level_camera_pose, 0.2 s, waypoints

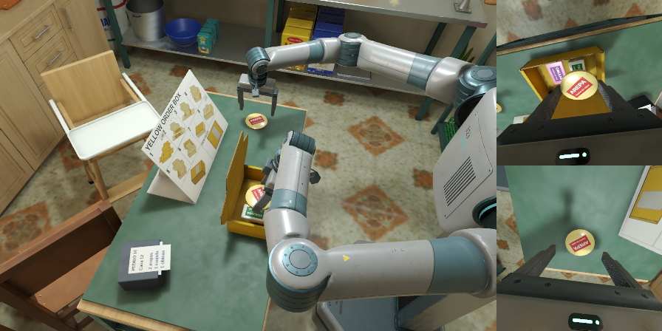R 57 910 995, 4 98 17, -97 0 24, 116. L 59 861 555, -30 95 7, -28 -2 -96, 91. Base. Camera 1004, 2 79 61, 100 -2 0
R514728499504598517403500524116 L515715389470595507472498404091 B500500500

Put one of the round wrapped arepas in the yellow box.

L515728397467594508477500403089
